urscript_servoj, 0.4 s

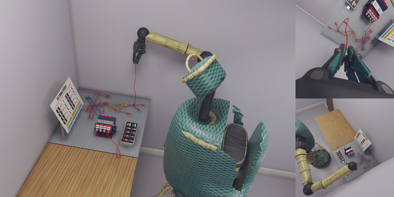R joints 107 85 87 98 94 93 -109, 650 -664 464, 18 5 -98, 84 52 18, 9. Torso joints 811. Base. Camera 56 934 1534, 21 -73 -65, -94 -34 8
servoj([1.8659, 1.4885, 1.5187, 1.7048, 1.6351, 1.6238, -1.9006])
rq_move(234)
set_torso([0.811])
set_base([0.000, 0.000, 0.0000])

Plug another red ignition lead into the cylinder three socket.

servoj([1.9508, 1.4461, 1.5531, 1.6581, 1.6537, 1.7371, -1.8982])
rq_move(255)
set_base([0.000, 0.000, -0.0002])
